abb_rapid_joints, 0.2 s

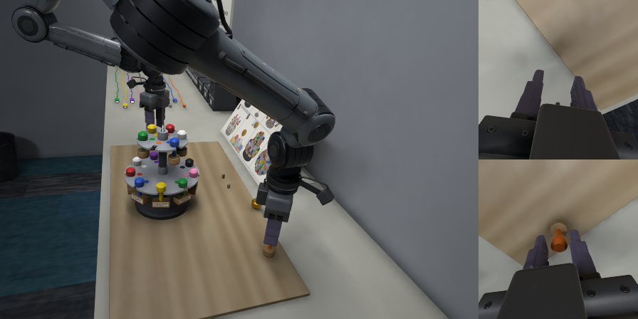R joints 50 42 -79 65 -61 -18 -52, 480 -348 69, 0 0 -100, 39 92 0, 32. L joints -34 7 -6 116 -15 -82 -17, 222 213 74, 0 0 -100, -65 -76 0, 40. Torso joints 601. Base. Camera 246 -852 537, 23 85 -48, 97 -20 11
T_ROB_R: MoveAbsJ [49.7,42.2,-79.2,65.1,-60.9,-18.3,-51.6], vmax, fine, tool0;
T_ROB_R: g_MoveTo 32.5;
T_ROB_L: MoveAbsJ [-33.7,6.8,-6.2,116.0,-14.6,-81.5,-17.0], vmax, fine, tool0;
T_ROB_L: g_MoveTo 40.0;
Set_torso [601.0];
Set_base [0.0,0.0,0.0];

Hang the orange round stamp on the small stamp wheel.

T_ROB_R: MoveAbsJ [49.5,42.0,-79.3,64.8,-60.3,-18.3,-51.9], vmax, fine, tool0;
T_ROB_R: g_MoveTo 0.5;
Set_base [-0.1,0.0,0.0];
